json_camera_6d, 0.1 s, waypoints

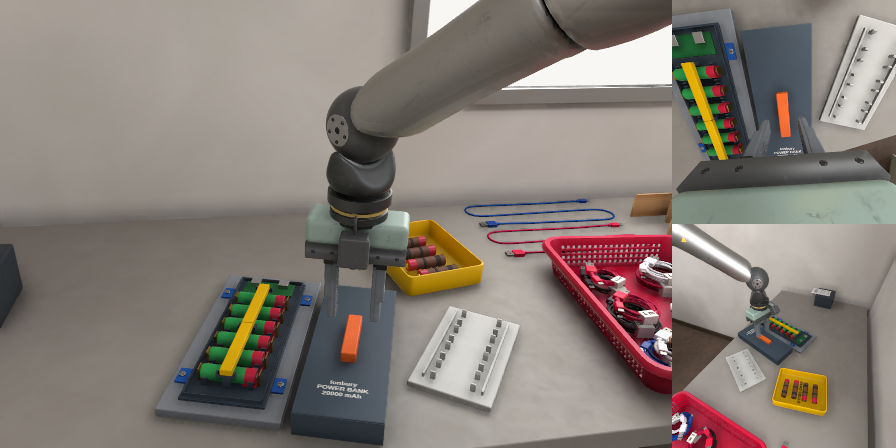R 21 99 714, -3 90 44, 99 9 -11, 40. Camera 1301, 3 -90 -43
{"arm": {"position": [0.021, 0.099, 0.714], "rotation": [0.138, -0.430, 0.892, 0.990, 0.090, -0.109], "gripper": 0.040}}

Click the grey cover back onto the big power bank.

{"arm": {"position": [0.021, 0.109, 0.719], "rotation": [0.131, -0.431, 0.893, 0.991, 0.079, -0.108], "gripper": 0.040}}
